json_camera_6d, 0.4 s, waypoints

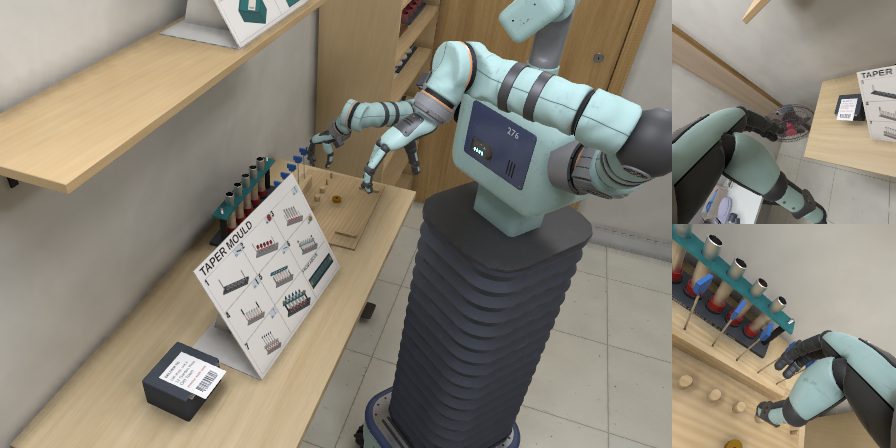R -47 -183 1700, -6 79 61, -84 -36 40, 38, tips 13 14 104, 20 64 105, 5 65 105. L 92 -78 952, -4 79 61, 86 -28 43, 81, tips 13 10 103, 18 -89 104, 3 -90 105. Base. Camera 1067, 5 -79 -61
{"right": {"position": [-0.047, -0.183, 1.700], "rotation": [-0.533, 0.491, -0.688, -0.844, -0.362, 0.395], "gripper": 0.038, "thumb": [0.013, 0.014, 0.104], "index": [0.020, 0.064, 0.105], "middle": [0.005, 0.065, 0.105]}, "left": {"position": [0.092, -0.078, 0.952], "rotation": [-0.511, -0.543, 0.667, 0.859, -0.283, 0.427], "gripper": 0.081, "thumb": [0.013, 0.010, 0.103], "index": [0.018, -0.089, 0.104], "middle": [0.003, -0.090, 0.105]}, "base": [0.000, 0.000, 0.000]}

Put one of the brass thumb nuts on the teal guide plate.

{"right": {"position": [0.003, -0.105, 1.795], "rotation": [-0.548, 0.487, -0.680, -0.835, -0.365, 0.412], "gripper": 0.039, "thumb": [0.013, 0.013, 0.104], "index": [0.020, 0.065, 0.105], "middle": [0.005, 0.065, 0.105]}, "left": {"position": [0.093, -0.078, 0.952], "rotation": [-0.511, -0.543, 0.667, 0.859, -0.282, 0.428], "gripper": 0.081, "thumb": [0.013, 0.010, 0.103], "index": [0.018, -0.089, 0.104], "middle": [0.003, -0.090, 0.105]}, "base": [0.000, 0.000, 0.000]}
